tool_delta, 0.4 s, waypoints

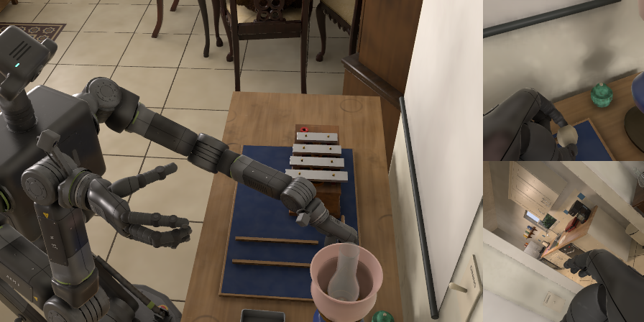R -130 604 570, 97 -2 23, 23 8 -97, 96, tips 15 -12 123, 21 106 124, 4 106 125, -13 107 122, -28 104 102. L 211 1155 822, 6 89 -45, -98 13 13, 13, tips 15 -27 124, 15 -66 125, 7 -45 63, -10 -42 57, -22 -41 51. Base. Camera 1233, -3 68 73, 100 5 0

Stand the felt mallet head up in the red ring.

R500499500500500500500 L515495468505508497487t501489497i501511497m500499499r501501500l500499499 B500500500
